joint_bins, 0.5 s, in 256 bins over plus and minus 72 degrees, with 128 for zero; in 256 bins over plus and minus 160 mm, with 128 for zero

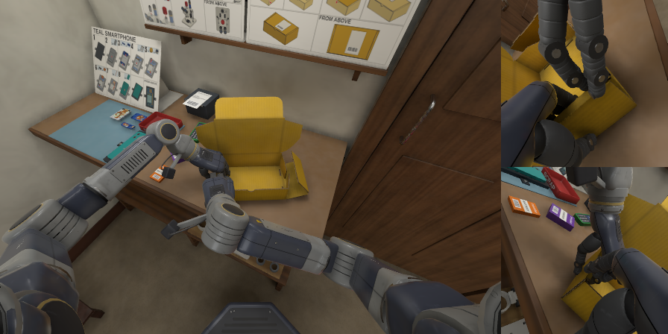R joints -4 34 -66 107 -12 -91 56, 415 104 73, 24 6 -97, 93 26 25, 96, tips 15 -11 124, 21 102 125, 4 105 125, -12 105 121, -28 103 103. L joints 39 62 -76 72 91 -73 -68, 527 120 19, 7 -1 -100, 2 100 0, 3, tips 17 -42 122, 24 -60 125, 4 -60 124, -12 -59 121, -28 -59 109. Torso joints 549. Base. Head 0 50. Camera 115 6 586, 64 0 -77, 0 -100 0

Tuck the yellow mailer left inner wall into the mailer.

137 117 122 124 121 142 127 246 128 128 128 128 128 128 128 126 129 128 128 128 128 128 128 127 128 128 126 129 128 127 0 128 128 128 128 128 128 128 129 128 128 128 128 129 127 128 127 128 128 128 128 128
